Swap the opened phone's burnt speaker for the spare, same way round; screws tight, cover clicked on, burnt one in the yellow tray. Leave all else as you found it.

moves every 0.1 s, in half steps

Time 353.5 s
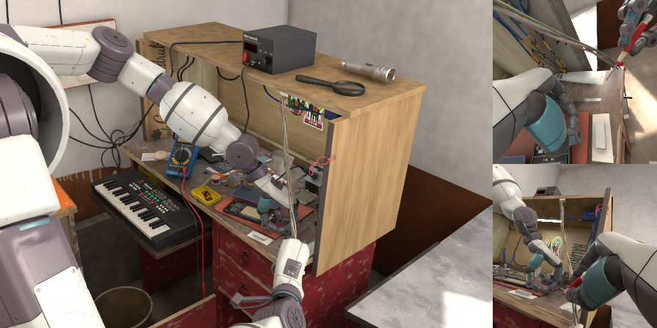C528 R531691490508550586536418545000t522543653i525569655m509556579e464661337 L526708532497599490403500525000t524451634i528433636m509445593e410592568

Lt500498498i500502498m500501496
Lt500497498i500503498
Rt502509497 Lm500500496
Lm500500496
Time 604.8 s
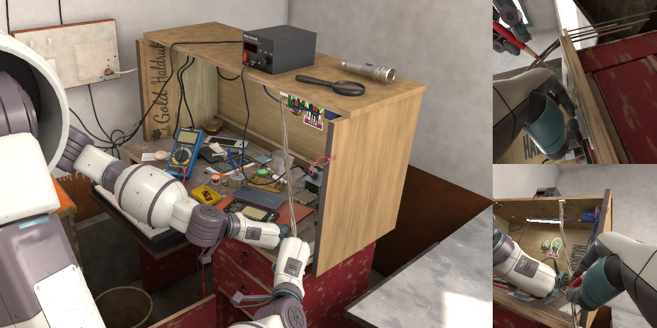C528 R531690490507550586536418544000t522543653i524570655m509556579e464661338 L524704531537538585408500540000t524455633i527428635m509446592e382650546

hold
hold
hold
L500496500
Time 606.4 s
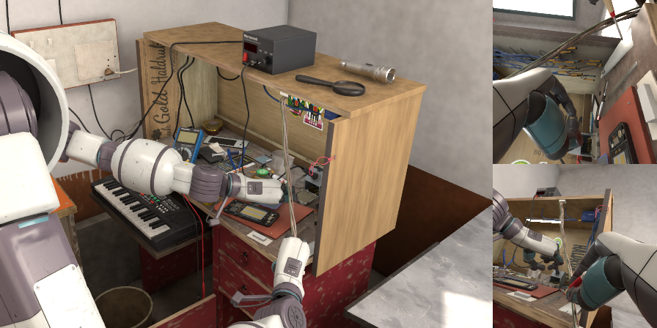C528 R531690490507550586536418544000t522543653i524570655m509556579e464661338 L530688545551555566414534538000t524455633i527428635m509446593e371647552

L555468526480512463500
L562480519484512468500
L564492514487510473500e536574391
L554506503492506481500e541570383
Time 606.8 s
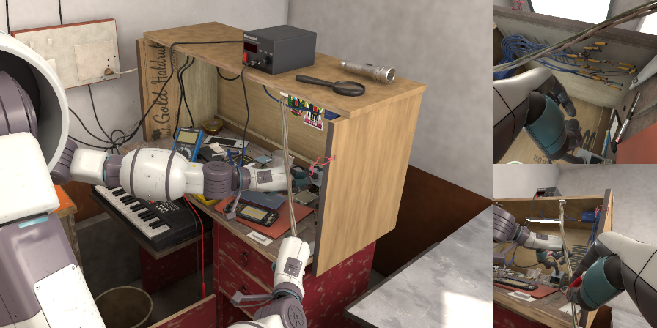C528 R531690490507550586536418544000t522543653i524570655m509556579e464661338 L544681550569549553429560537000t524455633i527428635m509446593e375658538

L543516496495502489500e544560381
L539514491497500492500e551558362
L531516492498500494500e549548366
L515514493e530528414
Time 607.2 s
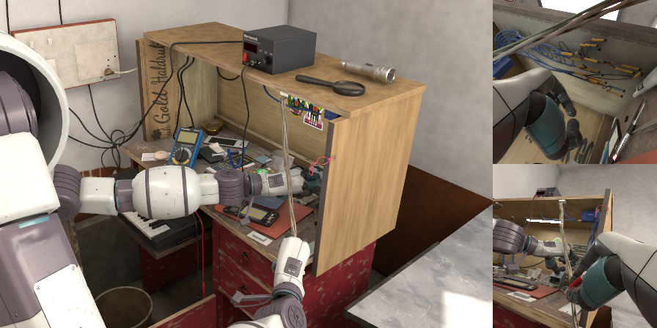C528 R531690490507550586536418544000t522543653i524570655m509556579e464661338 L552683549573546550434565536000t524455633i527428635m509446593e384669514

Le510510465
hold
hold
hold
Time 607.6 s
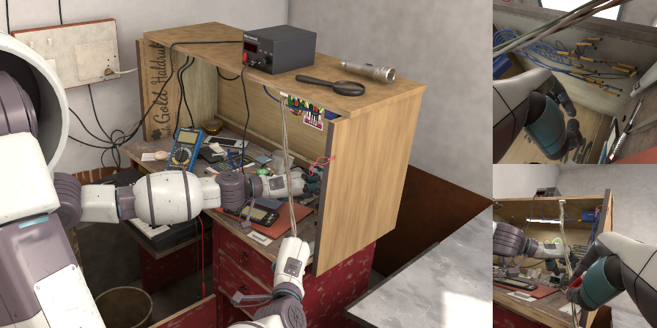C528 R531690490507550586536418544000t522543653i524570655m509556579e464661338 L553685549573545551434566536000t524455633i527428635m509446593e385670510

hold
hold
L502498499
L502498499
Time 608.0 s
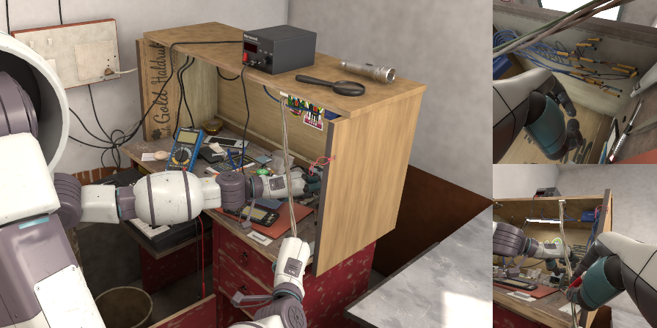C528 R531690490507550586536418544000t522543653i524570655m509556579e464661338 L553685549573545551434566536000t524455633i527428635m509446593e386670510

hold
hold
hold
L485500495497500502500
L468502492493498504500
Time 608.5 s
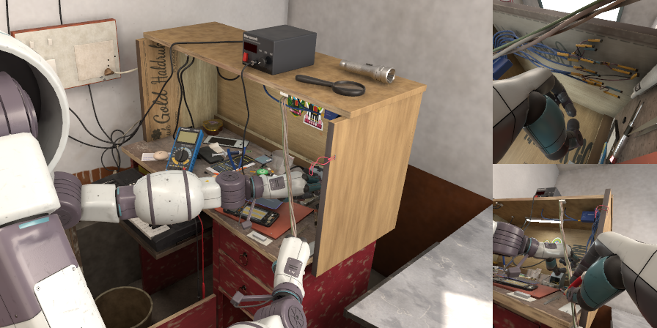C528 R531690490507550586536418544000t522543653i524570655m509556579e464661338 L553684548573546550434566536000t524455633i527428635m509446593e384669513

Rt501508498i502490497 L456506498493496507500
L451510494489494509500
L443512489484492515500
L440514484476490522500
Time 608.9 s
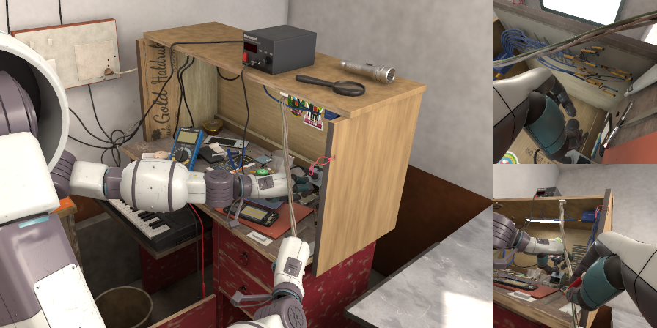C528 R531690491507550586536418544000t521543653i525569655m509556579e464661338 L544686547569552550429564529000t524455633i527428635m509446593e374661535

L442516485468486528500
L448520482464484533500
L453520476462484534500e504444562
L460516471464482536500
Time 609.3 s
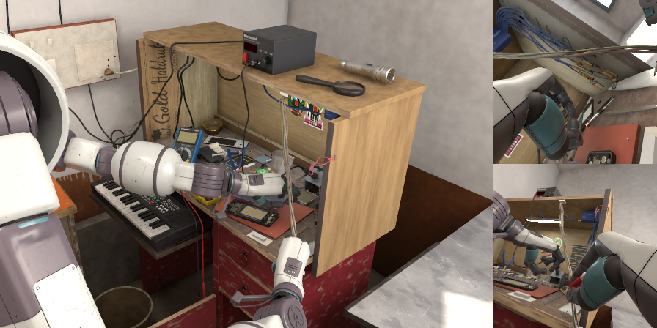C528 R531690490507550586536418544000t521542653i525569655m509556579e464661338 L530691542549577541414551506000t524455633i527428635m509446593e370650550

L466512470464482536500
L469512467461482535500
L469512467461482535500
L473512470462480534500e530482506
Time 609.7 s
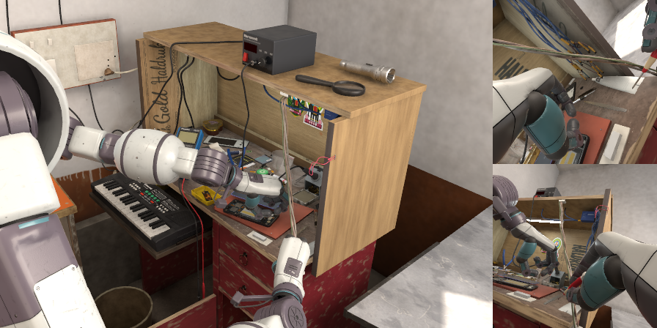C528 R531690490507550586536418544000t521542653i525569655m509556579e464661338 L523695536527593526406531486000t524455633i527428635m509446593e374645554

L478512474466476529500e532492498
L488512482471470521500e528508484
L495512489478460510500e523526469
L501508497485452503500e520532458
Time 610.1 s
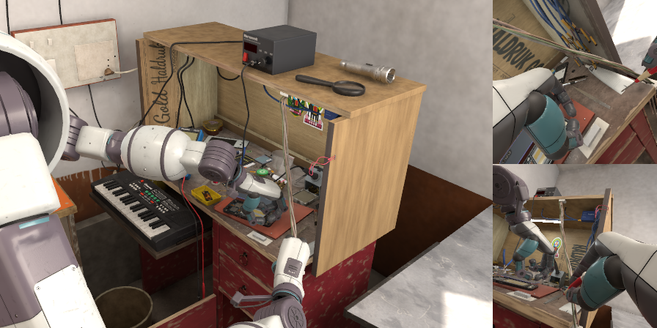C528 R531690490507550586536418544000t521542653i525569655m509556579e464661338 L517698530507600505409508460000t524455633i527428635m509446593e379646551

L500508500488448500500e521534455
L501510502488448500500e523532451
L502512503488448500500e526532452
L504512502490448499500e528528451
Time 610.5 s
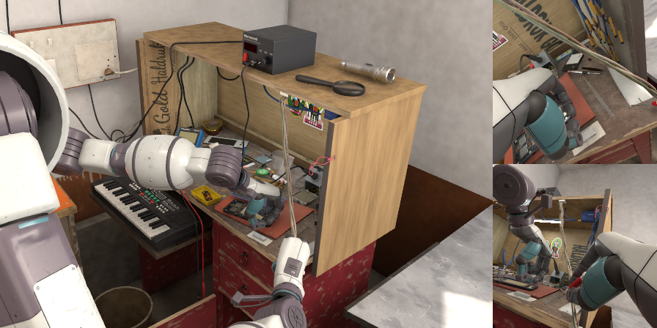C528 R531690490507550586536418544000t521542653i525569655m509556579e464661338 L517700530506600499426503433000t524455633i527428635m509446593e383652542

L504514502490450499500
L501514502493460500500
L501514502497478499500
L503514501
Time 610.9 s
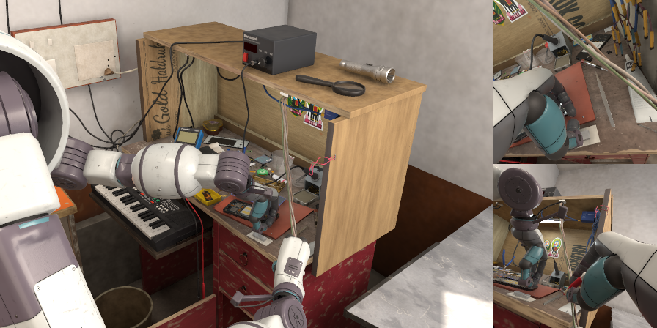C528 R531690490507550586536418544000t521542653i525569655m509556579e464661338 L517703530507600493450498414000t524455633i527428635m509446593e387657535

L501508502
L501502502501500502500
hold
hold
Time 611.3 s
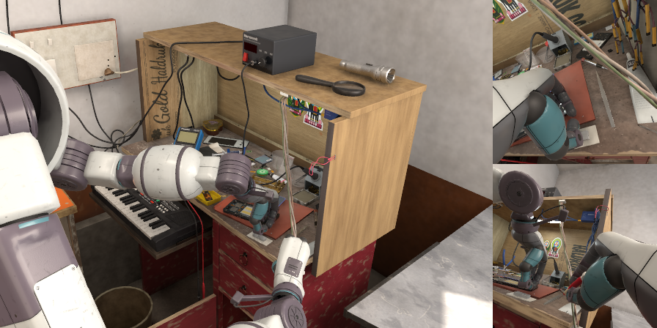C528 R531690490507550586536418544000t521542653i525569655m509556579e464661338 L517704530506600494451498413000t524455633i527428635m509446593e387657534

hold
hold
Rt502509497i501492497 L498500501
hold
hold
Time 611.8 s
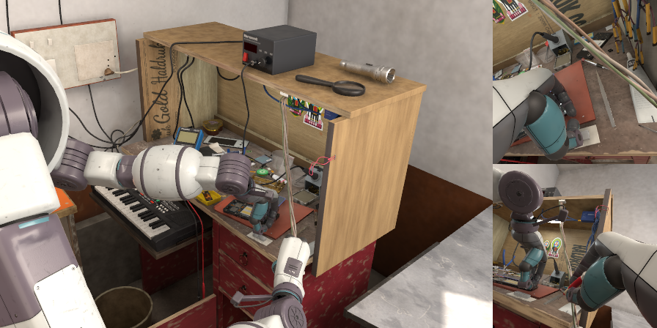C528 R531690490507550586536418544000t522543653i525569655m509556579e464661338 L517704530506600494451498413000t524455633i527428635m509446593e387657534

hold
L507502500
L514502500
L517502501
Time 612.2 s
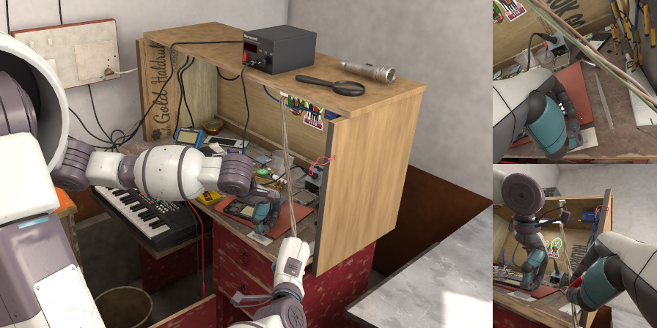C528 R531690490507550586536418544000t522543653i525570655m509556579e464661338 L518705530506600494451498413000t524455633i527428635m509446593e388657534

L514502500
L509504499
L504506499
hold
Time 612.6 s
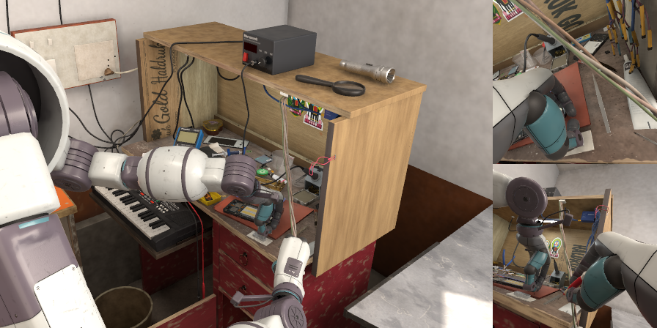C528 R531690490507550586536418544000t522543653i525570655m509556579e464661338 L521706530506600494451498413000t524455633i527428635m509446593e390656533

hold
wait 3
L498502501
L498504501
L498506501
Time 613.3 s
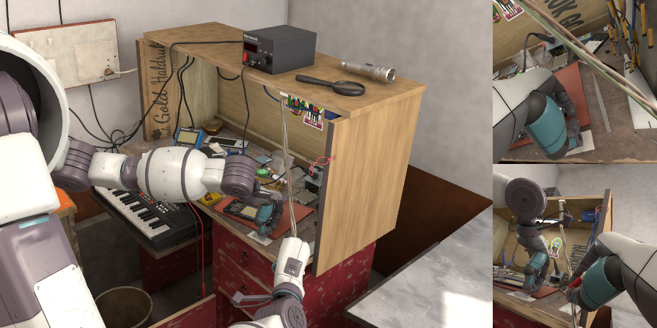C528 R531690490507550586536418544000t522543653i525570655m509556579e464661338 L520706531506600494451498413000t524455633i527428635m509446593e390656533

L500506500
L500506500
L500504500
L500504500
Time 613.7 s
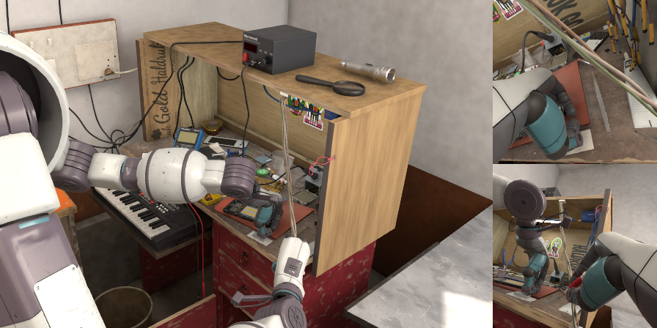C528 R531690490507550586536418544000t522543653i525570655m509556579e464661338 L520707531506600494451498413000t524455633i527428635m509446593e390657532

hold
L500504500
L500500500
hold
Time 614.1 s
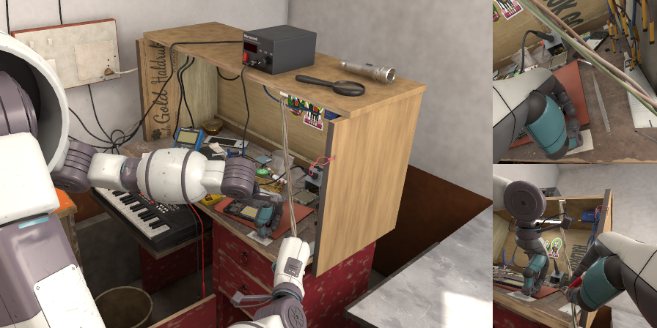C528 R531690490507550586536418544000t522543653i525570655m509556579e464661338 L520708531506600494451498413000t524455633i527429635m509446593e390657532

hold
hold
hold
hold
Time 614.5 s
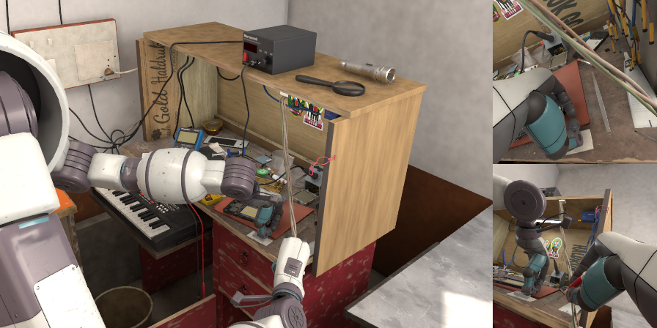C528 R531690490507550586536418544000t522543653i525570655m509556579e464661338 L520707531506600494451498413000t524455633i527428635m509446593e390657532

hold
Li500500501
hold
Li499499501
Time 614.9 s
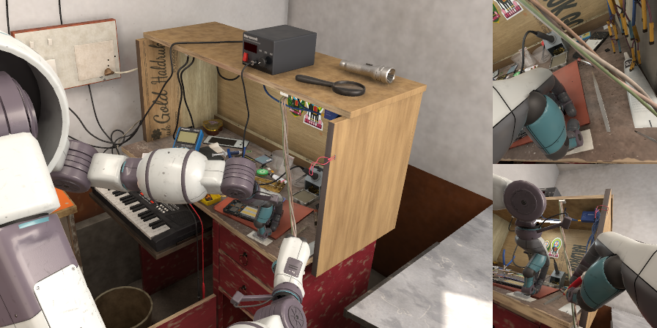C528 R531690490507550586536418544000t522543653i525570655m509556579e464661338 L520707531506600494451498413000t524455633i527429635m509446593e390657532

hold
hold
hold
hold
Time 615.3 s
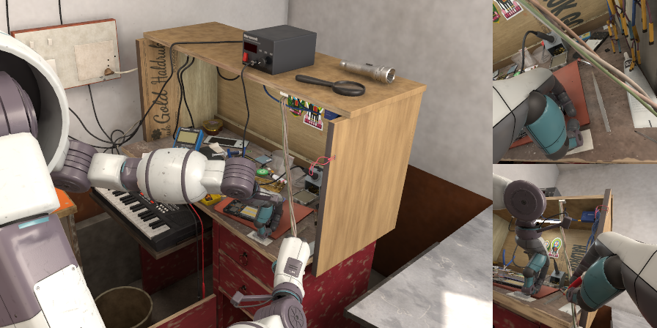C528 R531690490507550586536418544000t522543653i525570655m509556579e464661338 L520707531506600494451498413000t524455633i527428636m509446593e390657532

hold
hold
Li500499500
hold
Lt500497500i500503500
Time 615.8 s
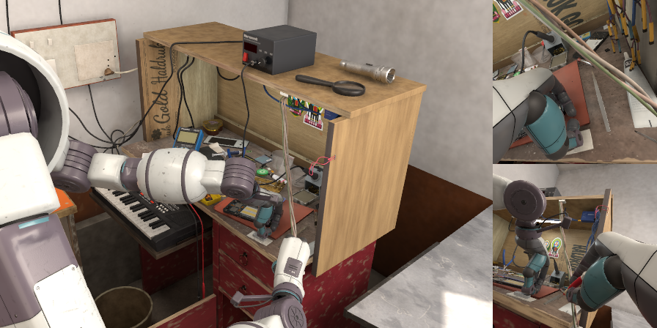C528 R531690490507550586536418544000t522543653i525570655m509556579e464661338 L520707531506600494451498413000t524455633i527428635m509446593e390657532

Lt500495500i501505500
hold
Lt500496500i501504500
Lt500501500i500501500
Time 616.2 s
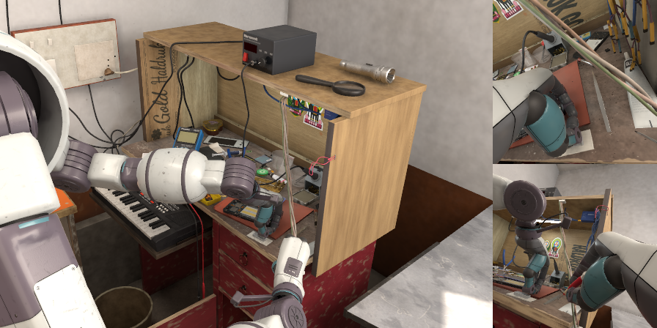C528 R531690490507550586536418544000t522543653i525570655m509556579e464661338 L520707531506600494451498413000t524450633i528433636m509446593e390657532

Lt500499499i500503499m500500497
Lm500501496
Lt500497499m500501496
Lt500498499m500500496
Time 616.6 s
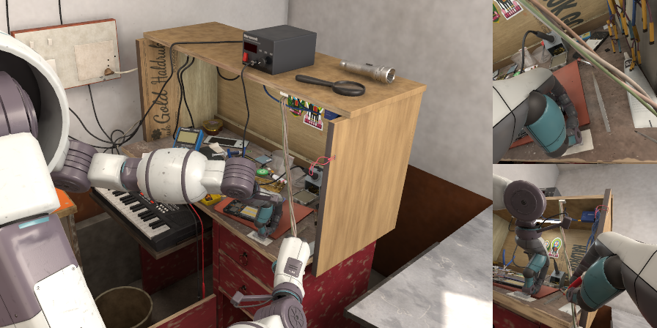C528 R531690490507550586536418544000t522543653i525570655m509556579e464661338 L520707531506600494451498413000t524451633i528434635m509446589e390657532

Lm500500497
Lm500499497
hold
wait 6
L500498500
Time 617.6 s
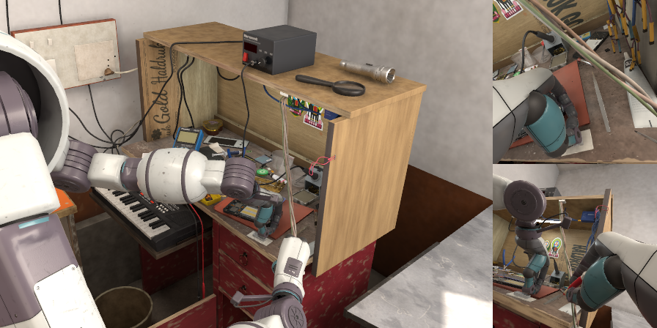C528 R531690490507550586536418544000t522543653i525570655m509556579e464661338 L520707531506600494451498413000t524451633i528434635m509445585e390657532

hold
L500496500
L500496500
L500496500
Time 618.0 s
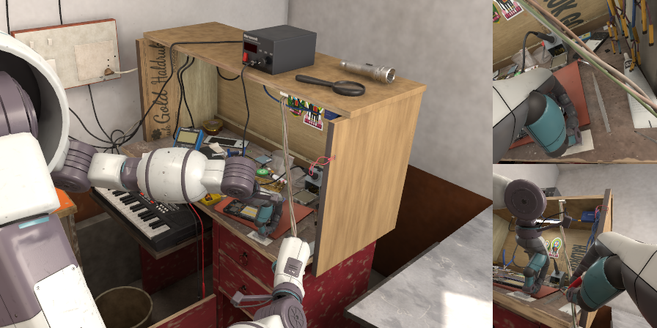C528 R531690490507550586536418544000t522543653i525570655m509556579e464661338 L520707531506600494451498413000t524451633i528434635m509445585e390657532

L498496501
L496498501t500499499i500501499
L492500503
L489502502
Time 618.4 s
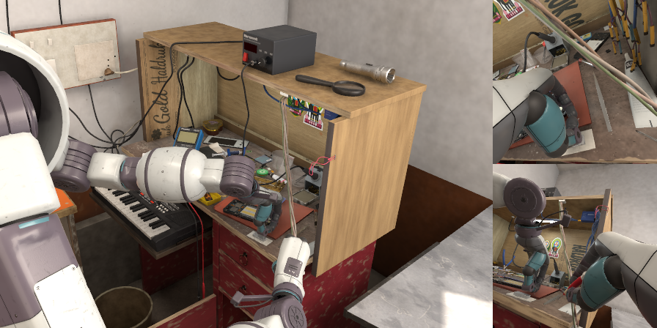C528 R531690490507550586536418544000t522543653i525570655m509556579e464661338 L520706531506600494451498413000t524451633i528434635m509445585e389657533

L491500504
L494500502
hold
Li500502499
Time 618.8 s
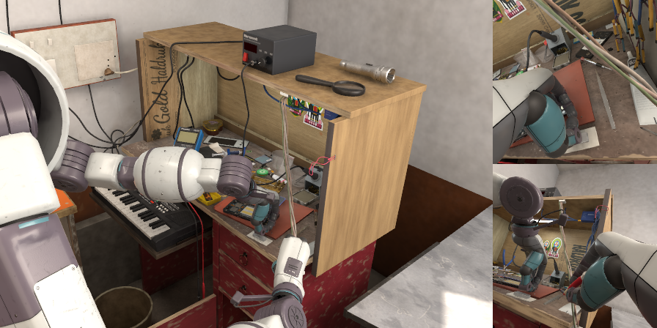C528 R531690490507550586536418544000t522543653i525570655m509556579e464661338 L518706531506600494451498413000t524451632i528434635m509445585e388657533

hold
L502500499500502500500
L504498502500510500500
L509496506501518502500
L510496508502522503500
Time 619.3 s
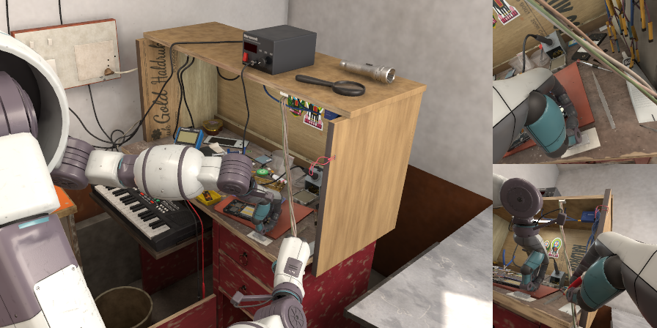C528 R531690490507550586536418544000t522543653i525570655m509556579e464661338 L519706532505600494443498418000t524451632i528434635m509445585e387656535

L510498508501520502500
L506500506500512500500
hold
hold
hold
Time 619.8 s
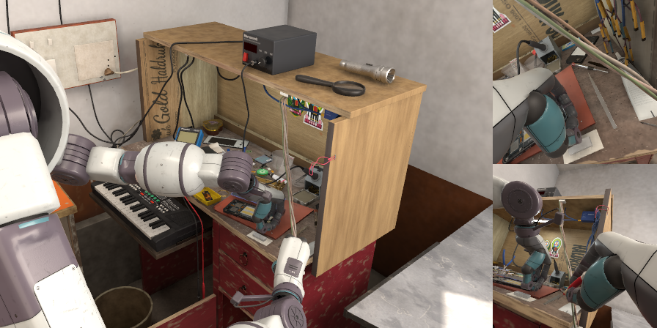C528 R531690490507550586536418544000t522543653i525570655m509556579e464661338 L520706533504600494438498422000t524451632i528434635m509445585e387655537

hold
L500504500
L499506498
L499506498
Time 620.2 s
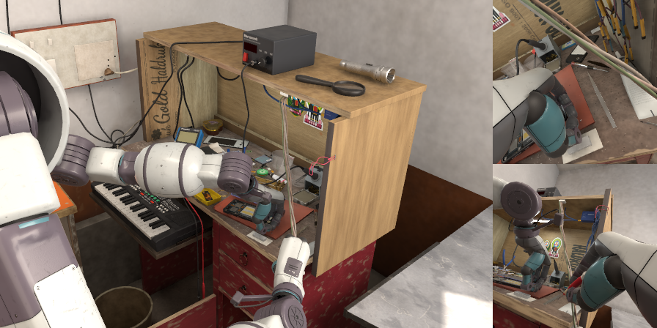C528 R531690490507550586536418544000t522543653i525570655m509556579e464661338 L520707533504600494438498422000t524451632i528434635m509445585e387655537

L500504500
L500504500
L500504500
L500504500
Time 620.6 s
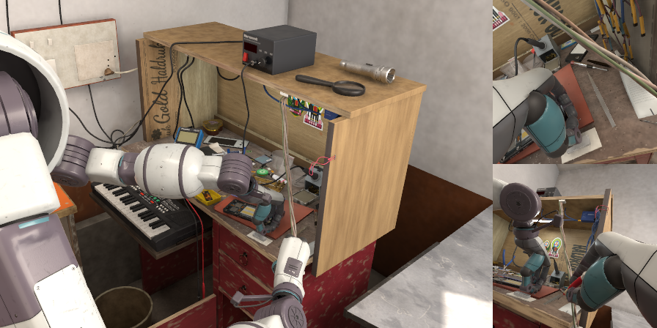C528 R531690490507550586536418544000t522543653i525570655m509556579e464661338 L520707532504600494438498422000t524451632i528434635m509445585e387655536

Li500501500
L500504500
L500500500
hold
hold
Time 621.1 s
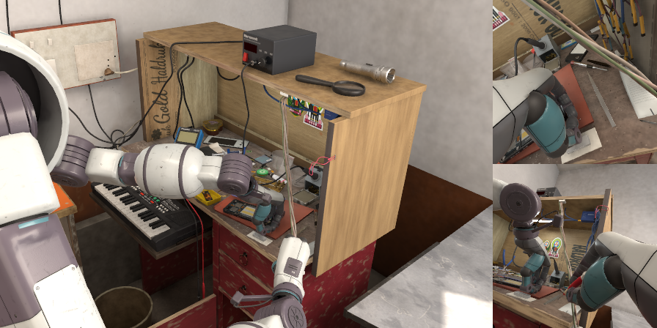C528 R531690490507550586536418544000t522543653i525570655m509556579e464661338 L520707533504600494438498422000t524451632i528434635m509445585e387655536

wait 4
L503500501
hold
L504500499
hold
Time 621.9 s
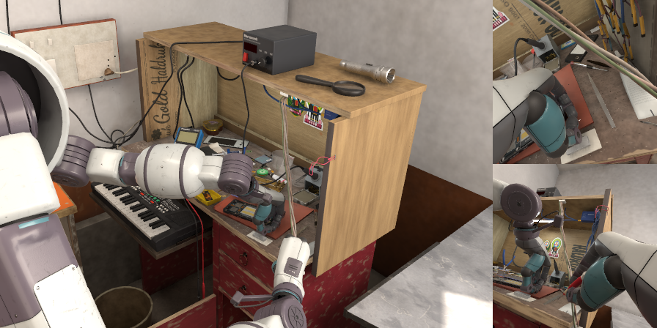C528 R531690490507550586536418544000t522543653i525570655m509556579e464661338 L521707533504600494438498422000t524451632i528434635m509445585e388655536

L503502498
hold
L503500498
hold
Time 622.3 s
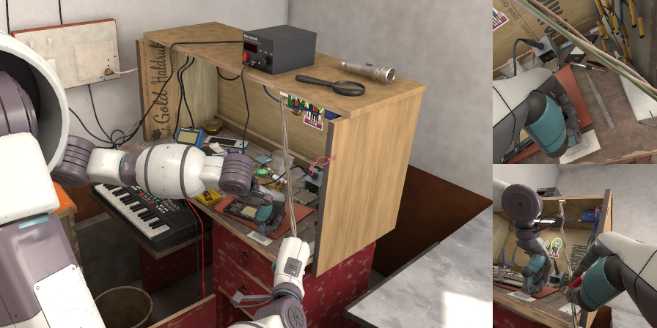C528 R531690490507550586536418544000t522543653i525570655m509556579e464661338 L521707532504600494438498422000t524451632i528434635m509445585e388655536

L504502499
hold
L503500501i500501499
L503500501
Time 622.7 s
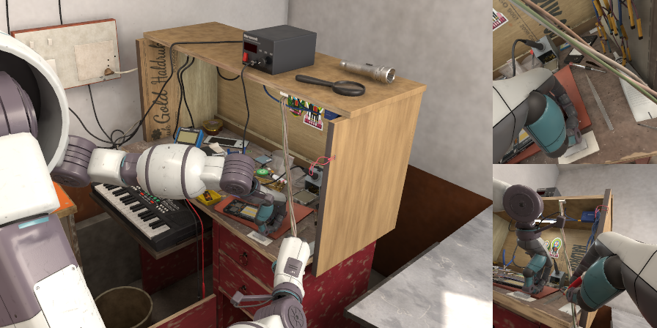C528 R531690490507550586536418544000t522543653i525570655m509556579e464661338 L522708532504600494438498422000t524451632i528434635m509445585e389655536

L504500499
L503502498
Rt503509498
L502500499
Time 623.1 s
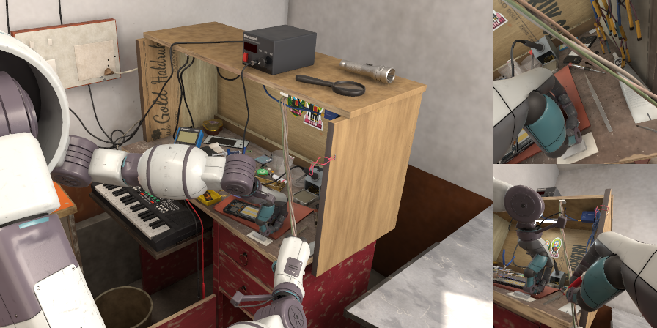C528 R531690490507550586536418544000t522543653i525570655m509556579e464661338 L523708532504600494438498422000t524451632i528434635m509445585e389655535

hold
hold
hold
hold
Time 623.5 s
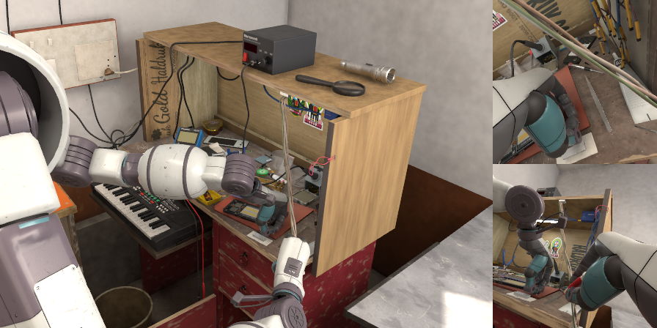C528 R531690490507550586536418544000t523542653i525569655m509556579e464661338 L523708532504600494438498422000t524451632i528434635m509445585e390655535

hold
hold
L498500501
L497500502
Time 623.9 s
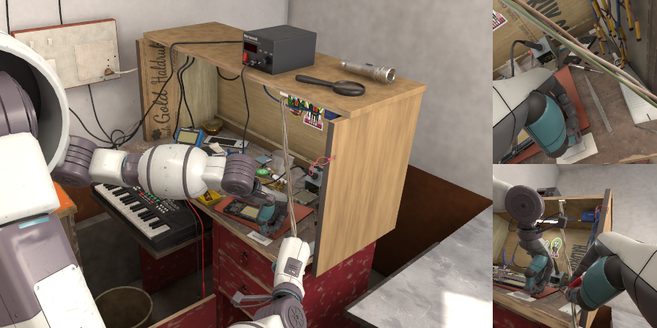C528 R531690490507550586536418544000t523542653i525569655m509556579e464661338 L523708532504600494438498422000t524451632i528434635m509445585e389655535

L494498502
L494496502
L494494502
L496494501
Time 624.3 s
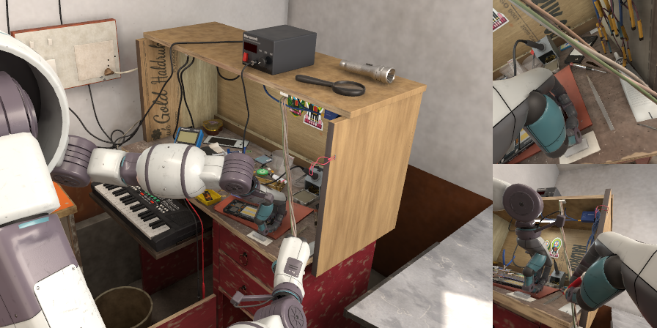C528 R531690490507550586536418544000t523542653i525569655m509556579e464661338 L522707532504600494438498422000t524451632i528434635m509445585e388655536

L497496499
Rt501509497
hold
hold
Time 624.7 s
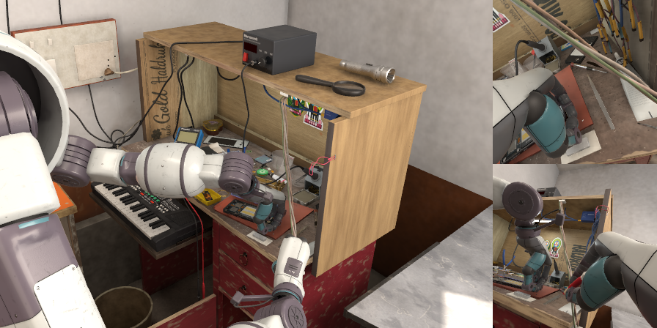C528 R531690490507550586536418544000t523543653i525570655m509556579e464661338 L521706532504600494438498422000t524451632i528434635m509445585e388655536

Lm500500501
Lt501501500i500498500m500500503
Lt500503501i499495501m500502505
Lt500504501i499495501m500501505
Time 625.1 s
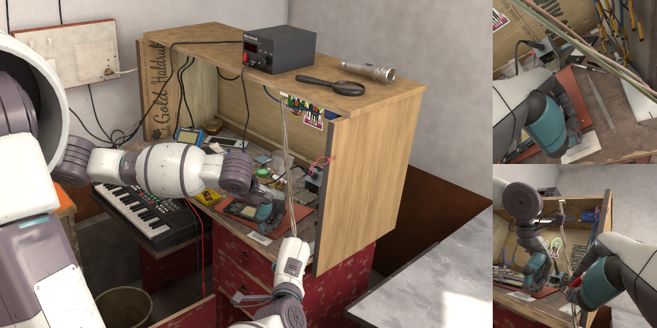C528 R531690490507550586536418544000t523543653i525569655m509556579e464661338 L521706532504600494438498422000t524453633i527431636m509447589e388655536

Lm500500504
hold
Lm500499502
Li500500499
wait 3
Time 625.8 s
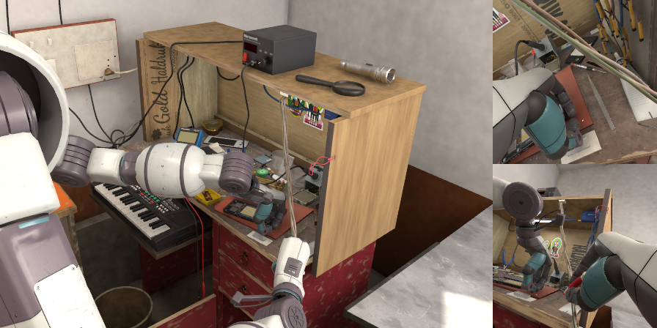C528 R531690490507550586536418544000t523543653i525569655m509556579e464661338 L521706532504600494438498422000t524455633i527428635m509445593e388655536

L500494500504520502500
L500488500507542503500
L498484501507552503500
L499484498504552502500e482466550
